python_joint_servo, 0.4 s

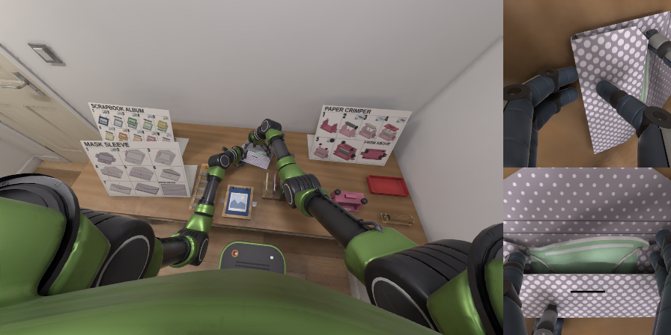R joints -19 37 50 34 -65 110, 679 35 23, 9 -4 -100, -19 -98 2, 126, tips 0 -74 146, 12 74 147, -12 72 147. L joints -5 1 94 38 -40 137, 604 108 23, 35 -21 -91, 78 -47 41, 17, tips 0 18 146, 12 -18 147, -12 -16 147. Torso joints 637. Base. Head 6 60. Camera 100 8 826, 49 5 -87, 10 -99 0
right.servo_j([-0.333, 0.651, 0.865, 0.593, -1.139, 1.912])
right.gripper.move(0.126)
right.move_thumb(0.000, -0.074, 0.146)
right.move_index(0.012, 0.074, 0.147)
right.move_middle(-0.012, 0.072, 0.147)
left.servo_j([-0.084, 0.021, 1.642, 0.663, -0.703, 2.389])
left.gripper.move(0.017)
left.move_thumb(0.000, 0.018, 0.146)
left.move_index(0.012, -0.018, 0.147)
left.move_middle(-0.012, -0.016, 0.147)
torso.move(0.637)
base.move(0.000, 0.000, 0.000)
head.move(0.103, 1.048)

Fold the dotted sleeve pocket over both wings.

right.servo_j([-0.333, 0.652, 0.857, 0.592, -1.135, 1.910])
right.move_thumb(0.000, -0.074, 0.145)
right.move_index(0.012, 0.074, 0.146)
right.move_middle(-0.012, 0.072, 0.146)
left.servo_j([-0.078, 0.017, 1.644, 0.670, -0.706, 2.381])
left.gripper.move(0.015)
left.move_thumb(0.000, 0.016, 0.145)
left.move_index(0.012, -0.015, 0.147)
